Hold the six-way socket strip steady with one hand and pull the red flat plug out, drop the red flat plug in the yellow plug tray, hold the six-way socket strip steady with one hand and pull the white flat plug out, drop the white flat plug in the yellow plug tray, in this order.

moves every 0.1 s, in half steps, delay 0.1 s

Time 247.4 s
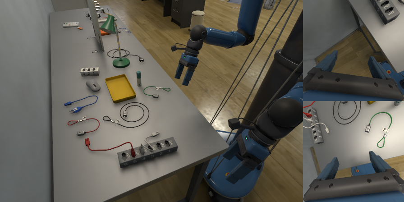C543 R535635431470589465477529593094e623600484 L559634317454587480527535590094e645602379

hold
B503497504
B509489516
B518480531
B527471544
B533465553
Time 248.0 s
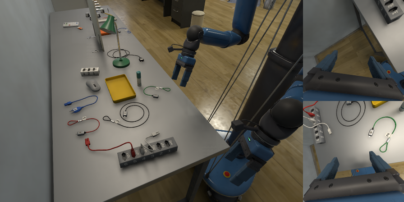C543 R527634426473589463469528591094e609600488 L561634315456587476519535592094e640602385

B536462559
B537462559
B534464556
B529470548
B521478536
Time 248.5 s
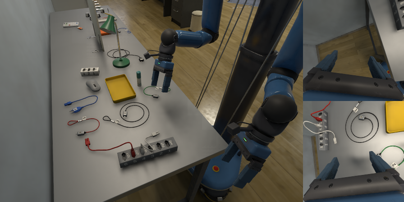C543 R506635416482589458452529583094e579600492 L560634314462587468501535594094e628602396

B512487521
hold
hold
hold
hold
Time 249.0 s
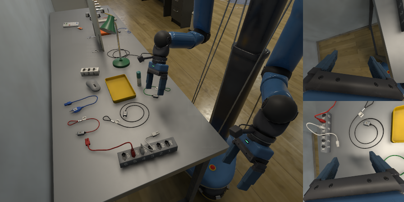C543 R502635411484589458448529580094e567600491 L562634312464587466496535594094e623602399

hold
hold
R490496481496514489460 L476492507497508497460
R484488460491528476460 L458484515493516494460
R476484440487540466460 L438480521490524492460
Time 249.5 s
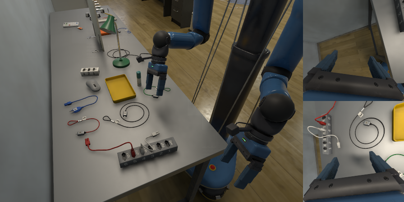C543 R501634409486589457456533583094e566601490 L558633314463587466500537593094e623602398

R471484428487548458500 L425480526488532489500
R468484423488552454460 L417486533488534489460
R465488425488552454460 L414492538488534491460
R467492427490552453465 L416500547486534491460
R468494430492552451500 L421508550485534493460
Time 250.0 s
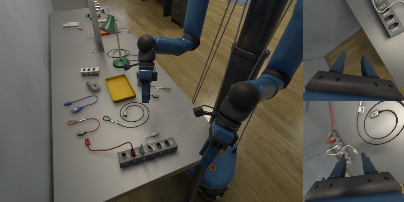C543 R491630387501586449521550584033e546601471 L535630324462586466534547582033e618602391

R468496432494550452500 L427516554487532495467
R468500432494550452500 L430522556487532495500
R468506432497550450500 L434528559487530495500
R468510433499550449500 L436534560487530495500
R469512438501548449500 L440538560486528497500
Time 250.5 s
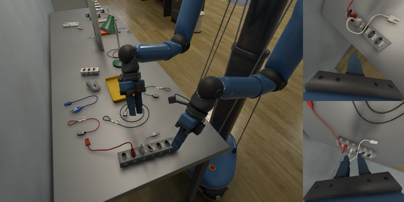C543 R482631368514580442576529558026e531596457 L516637340457584467558554561000e613602390

R470514442501546451500 L446538558488526497500
R475512454500538461500 L461530549492522498500
R483508468502528472500 L474522535494516499500
R492504482501514484500 L486512517
hold
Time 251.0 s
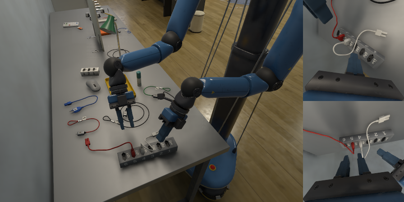C543 R476634357522574437595499532026e522590448 L506644351453582468569557545000e611602390

hold
R500500502 L502498500
hold
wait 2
L502498498
hold
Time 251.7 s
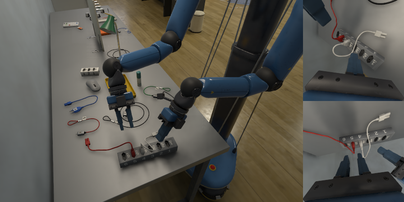C543 R476634357522574437595499532026e522590448 L506644351453582468568557546000e611602390

hold
hold
R509502479504502501500 L496514499
R518504455509502504500 L491528496
R524508436515500507500 L487536493500502500500
R525516432515500505500 L487540493
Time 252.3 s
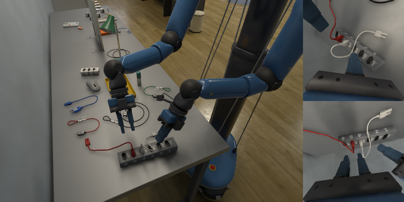C543 R478635350520578440595500531026e521587442 L504648351453582468568557545000e609601390

R517538452509502504500 L491536496
R506558481503502503500 L496528499
R502560498 L500522502
R501552504500500500500 L501518504
R500544502 L503524505
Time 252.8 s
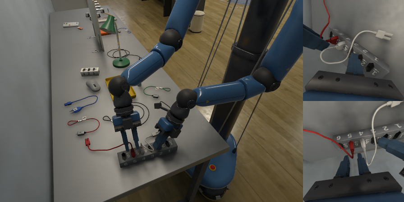C543 R481646342518582445595500531026e520583435 L503655350452582468569557545000e608601389

R496540499 L503532503
R496526499 L503534503
hold
hold
hold
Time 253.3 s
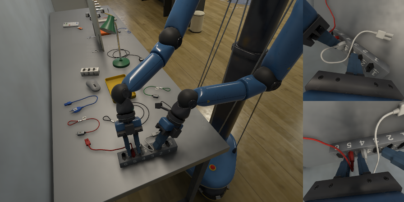C543 R482654342517582445595500531026e518582434 L503655350450580467567560544000e608601389

hold
R495504495
R491506494
hold
hold
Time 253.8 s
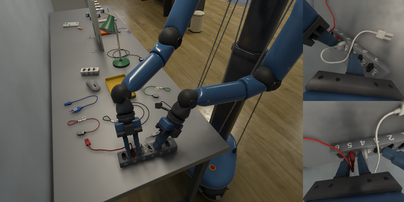C543 R481654342517582445595500531026e518581433 L503655350450580467567560544000e608601389

hold
R497504497500500500474 L505536503
L505540503
L508542502
L510544502
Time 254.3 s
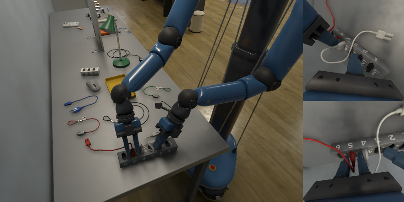C543 R481654342517582445595501531025e518581433 L503655350450580467567560544000e608601389

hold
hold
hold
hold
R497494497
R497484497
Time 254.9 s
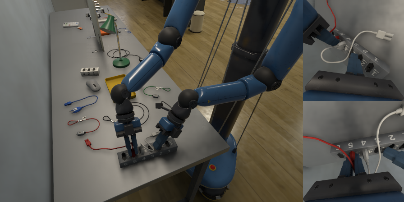C543 R481654342517582445595501531013e518581433 L503655350449579467566561544000e609601389

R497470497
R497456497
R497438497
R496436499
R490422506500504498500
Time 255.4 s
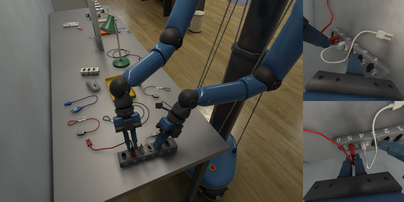C543 R481643342517582445595501531015e520584436 L503655350449579467566561544000e609601389

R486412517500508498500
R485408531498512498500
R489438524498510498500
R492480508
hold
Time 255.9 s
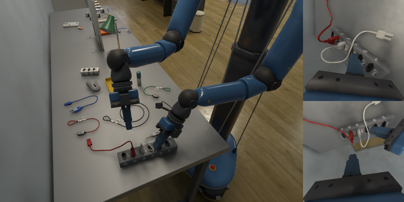C543 R480622349513581443597501523000e522588441 L503655350449579467566561544000e609601389

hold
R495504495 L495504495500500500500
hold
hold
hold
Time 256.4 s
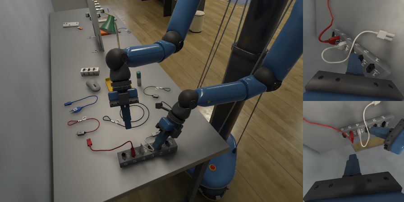C543 R479623348514581443597500523000e522588441 L501655349448579466566562543000e609602389

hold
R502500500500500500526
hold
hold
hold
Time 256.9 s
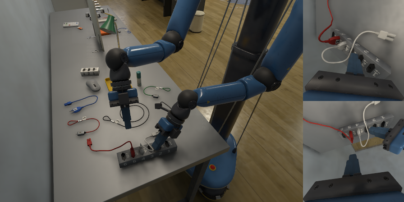C543 R479622348514581443597500523000e522588441 L502655349449579467566561543000e609601389

hold
hold
hold
hold
R500504498
R502522490500498500500
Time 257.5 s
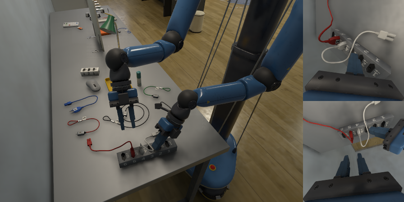C543 R479623348514581443597500523026e522588441 L502655349449579467566561543000e609601389

R506542481502494500500 L504506501502500498500
R508560475502490500500 L503510503504502493500
R506570473502490502500 L505516503506504489500
R504574482 L507522504
R501570494 L507528504
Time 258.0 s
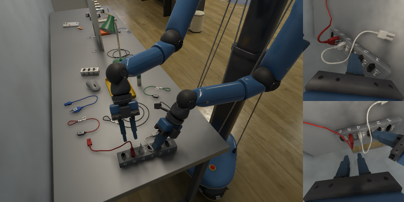C543 R480635343517582445596500529026e521585437 L502655349451581469568558544000e607601389

R498562500 L509534504
R496554499 L509538504
R495546497 L509540504
R495540497
R497526497
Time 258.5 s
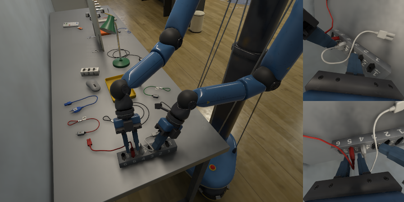C543 R481652342517582445595501530026e519582434 L502655349449580468568560543000e608601389

hold
hold
hold
R497502497500500498474 L510542502
L508546502
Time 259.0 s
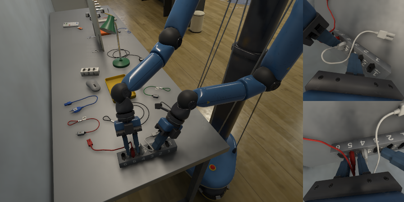C543 R481653343516582445595501530026e518582434 L502655349449580468567560543000e608601389

L508548500
L508552500
hold
hold
hold
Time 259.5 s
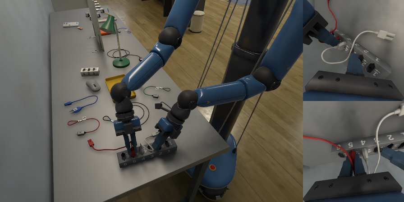C543 R481653343516582445595501530013e518581434 L502655349449580468567560543000e608601389

R499502496
R499500496
R499496496
R499492496
hold
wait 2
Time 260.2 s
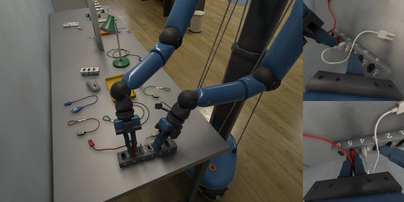C543 R481651343516582445596501530013e519582434 L502655349449580468567561543000e608601389

hold
R495484495
R495456497
R493432496
R492420500500502500500
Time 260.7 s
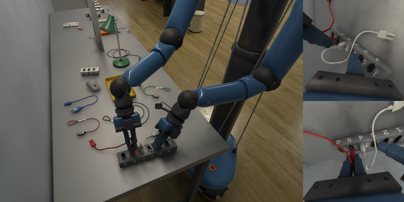C543 R481646343517582445595501530013e520583436 L502655349449580468567561543000e608601389

R486412515500508498500
R481412529498512498500
R479412538498514498500
R476416546499518496500
R472426553501522496500
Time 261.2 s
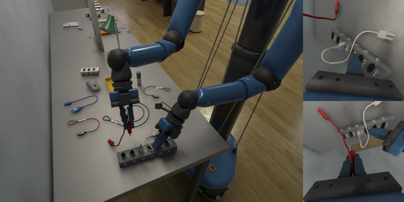C543 R479618352511581442598501520013e523589444 L502655349449580468567561543000e607601389

R467434565500526498500
R465448576502530498500
R463464584502534498500
R461476586502534498500
R460484588502536498500
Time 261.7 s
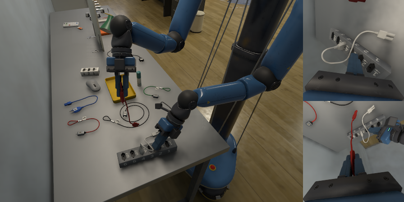C543 R473603371497581441600500495013e525593452 L502655349449580468567561543000e608601389

R461490586502536498500
R461494584502536498500
R461498584502536498500
R462500582502538500500
R464504580500538500500
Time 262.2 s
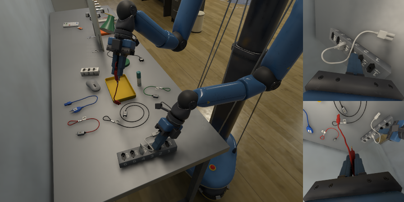C543 R465599396479582446593499463013e531597463 L502655349449580468567561543000e608601389

R464508580500536500500
R464510578502536500500
R464512578500538502500
R464518578500536502500
R467528577500534502500
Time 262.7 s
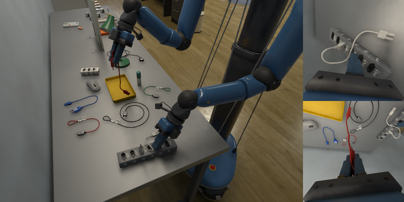C543 R457600423459581457572500430013e540601473 L502655349449580468567561543000e608601389

R470554563500526500500
R475580548503516497500
R480594536505508495500
R484596535508502493500
R487594542508500490500
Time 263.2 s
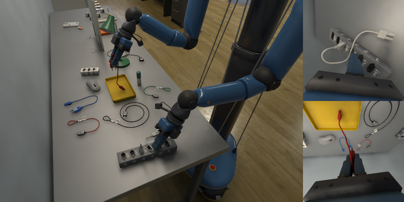C543 R452615438453581465559499419013e548602477 L502655349449580468567561543000e608601389

R485588550509500486500
R486584556511500486500
R485582558513500487500
R487582550511502488500
R489578541508502490500
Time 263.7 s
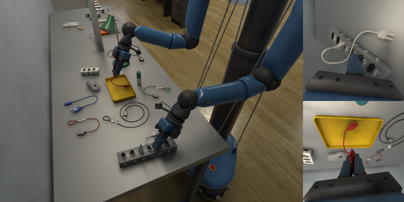C543 R450640455464589473559499419013e548602478 L502655349449580468567561543000e608601389

R493568523
R494554507503500497500
R496534499502500498500
hold
hold
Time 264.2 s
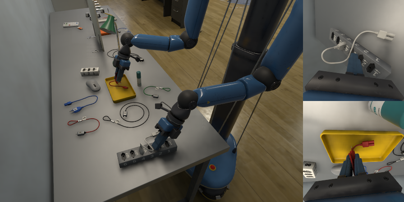C543 R449654460468591476559499419013e547602478 L502655349449580468567561543000e608601389

hold
hold
hold
R492504492
hold
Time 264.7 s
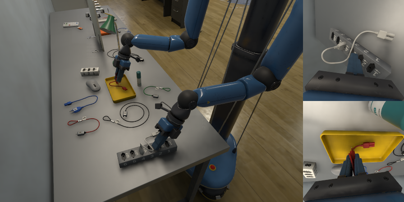C543 R449654460467591476559500419013e547602478 L502655349449580468567561543000e608601389

hold
R493504494
hold
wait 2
R495504495500500500517
hold
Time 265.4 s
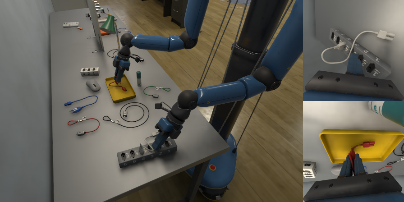C543 R449654460467591476559500419013e547602478 L502655349449580468567561543000e608601389

R495504495502500498500
hold
hold
hold
R500490498
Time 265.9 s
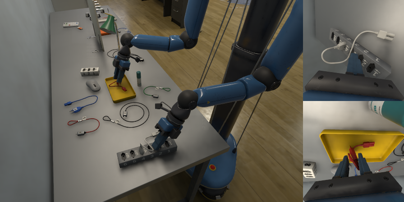C543 R449654460467592476559500419030e547602478 L502655349449580468567561543000e608601389

R509466504
R514450491498492500500
R510444455496480499500
R501446422496472499500
R491458402496466501500
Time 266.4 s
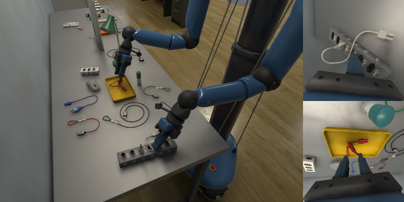C543 R452643457469591472564499423030e549602478 L502655349449580468567561543000e607601389

R491468392493464503500
R496472389491464502500
R502476390492464500500
R506482389492462500500
R512486388491462502500
